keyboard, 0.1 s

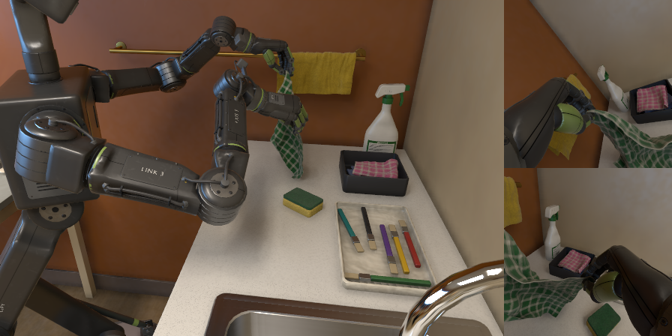R 112 360 957, 32 82 47, 95 -29 -14, 0, tips 15 46 121, 20 57 125, 4 55 124, -12 52 122, -27 54 109. L 106 264 1126, 48 88 6, -85 48 -21, 0, tips 15 -44 123, 21 -56 125, 5 -46 123, -13 -48 121, -27 -49 109. Base. Camera 1483, 0 46 89, 100 0 0

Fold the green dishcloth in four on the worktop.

R> d2 r4 s1 k3 q1 L> a1 f3 w3
